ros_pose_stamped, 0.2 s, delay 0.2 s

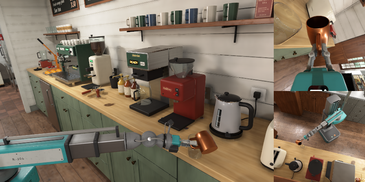R 147 -851 127, 2 -98 -17, -49 -16 85, 10. Camera -547 -693 627, 94 9 -33, 7 -99 -7
pose: {position: {x: 0.1474, y: -0.8514, z: 0.1273}, orientation: {x: 0.742, y: -0.189, z: 0.172, w: 0.619}}
gripper: {position: 0.0101}

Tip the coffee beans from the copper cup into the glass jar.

pose: {position: {x: 0.1648, y: -0.8474, z: 0.1454}, orientation: {x: 0.734, y: -0.044, z: 0.047, w: 0.676}}
gripper: {position: 0.0000}
